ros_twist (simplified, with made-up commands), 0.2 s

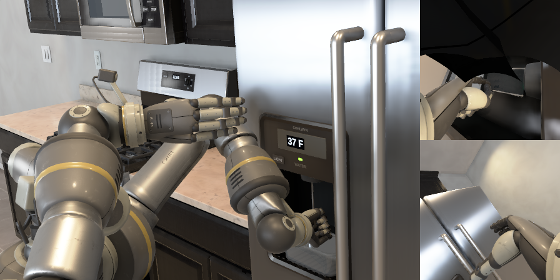R 446 106 1488, 34 93 -13, 93 -32 17, 81, tips 13 -10 103, 18 89 104, 3 90 105, -11 90 102, -24 88 86. L 523 453 1182, 60 78 19, 45 -52 73, 0, tips 27 -66 79, 24 -93 102, 4 -34 53, -8 -32 50, -18 -32 46. Camera 859 -698 1693, -45 85 -27, 89 45 -8

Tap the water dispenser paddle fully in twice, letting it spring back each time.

right_twist: {linear: {x: 0.000, y: 0.000, z: 0.000}, angular: {x: 0.00, y: 0.00, z: 0.00}}
right_gripper: {position: 0.081}
right_thumb: {thumb_x: 0.000, thumb_y: 0.000, thumb_z: 0.000}
right_index: {index_x: 0.000, index_y: 0.000, index_z: 0.000}
right_middle: {middle_x: 0.000, middle_y: 0.000, middle_z: 0.000}
right_ring: {ring_x: 0.000, ring_y: 0.000, ring_z: 0.000}
right_little: {little_x: 0.000, little_y: 0.000, little_z: 0.000}
left_twist: {linear: {x: 0.040, y: 0.088, z: -0.009}, angular: {x: 0.01, y: -0.02, z: 0.02}}
left_gripper: {position: 0.000}
left_thumb: {thumb_x: 0.000, thumb_y: 0.000, thumb_z: 0.000}
left_index: {index_x: 0.000, index_y: 0.000, index_z: 0.000}
left_middle: {middle_x: 0.000, middle_y: 0.000, middle_z: 0.000}
left_ring: {ring_x: 0.000, ring_y: 0.000, ring_z: 0.000}
left_little: {little_x: 0.000, little_y: 0.000, little_z: 0.000}
